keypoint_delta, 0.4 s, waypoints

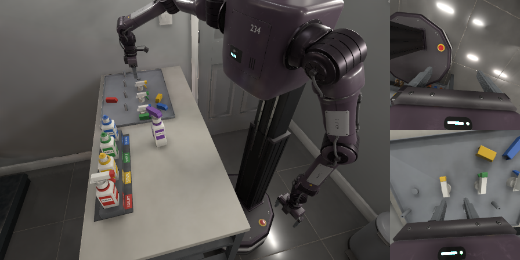R -358 643 1160, 0 100 -1, 24 0 -97, 42. L 457 1057 486, 1 100 1, 50 0 -86, 110. Base. Camera 1625, 0 69 72, 100 0 0

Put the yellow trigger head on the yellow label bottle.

R499544535499500501500500501 L500500499500500501500500501 B500500500
